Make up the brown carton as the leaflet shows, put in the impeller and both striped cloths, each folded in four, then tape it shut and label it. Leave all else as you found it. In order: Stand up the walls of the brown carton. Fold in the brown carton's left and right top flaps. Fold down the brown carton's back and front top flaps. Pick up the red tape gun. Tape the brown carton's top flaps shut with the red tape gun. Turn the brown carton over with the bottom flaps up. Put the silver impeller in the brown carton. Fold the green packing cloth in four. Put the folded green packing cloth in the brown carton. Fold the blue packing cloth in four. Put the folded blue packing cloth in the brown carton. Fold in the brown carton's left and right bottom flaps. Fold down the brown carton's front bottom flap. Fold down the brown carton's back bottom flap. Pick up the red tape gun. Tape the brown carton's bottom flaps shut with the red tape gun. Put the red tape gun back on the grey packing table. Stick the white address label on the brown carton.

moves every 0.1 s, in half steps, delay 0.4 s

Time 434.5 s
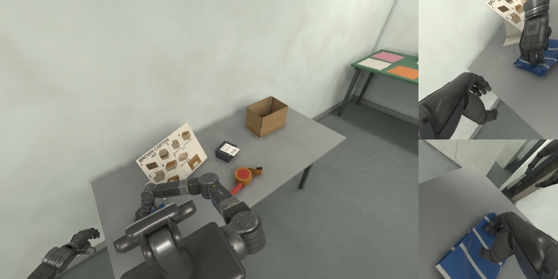C542 R396764371513599511425517437040t515519624i521574625m504574625r487575622l473577609e483698382 L345738340499599510514510402045t515483624i521423625m504423625r487422622l473421609e339669237

R484498480
R484498480
R485500478
R483498477
R483498477
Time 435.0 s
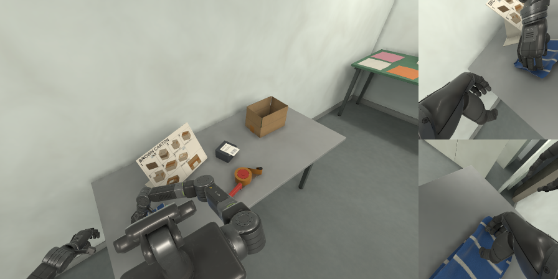C542 R392764366513599511425517436040t515519624i521574625m504574625r487575622l473577609e478698379 L345738340499599510514510402045t515483624i521423625m504423625r487422622l473421609e339669237

R483496477
R485496478e480492491
R489484483
R492472489498500504500
R495466493497500505500
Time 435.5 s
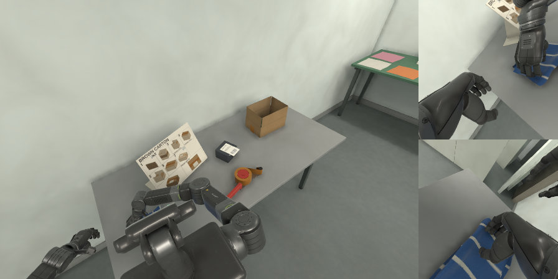C542 R387764361513599511425517436040t515519624i521574625m504574625r487575622l473577609e473698376 L345738340499599510514510402045t515483624i521423625m504423625r487422622l473421609e339669237

R496466495
R497476496498500504500
hold
hold
hold
